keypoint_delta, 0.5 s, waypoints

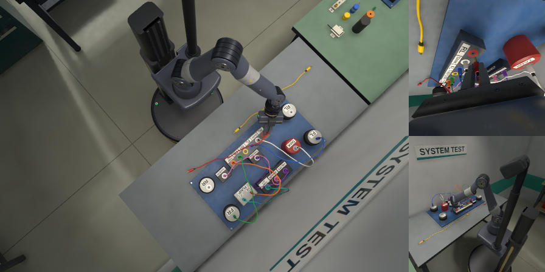R 316 1263 201, 2 82 -57, 100 -1 1, 12. Base. Camera 1370, 0 99 14, 100 0 0

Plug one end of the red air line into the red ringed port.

R499504499512500501488500501 B500500500
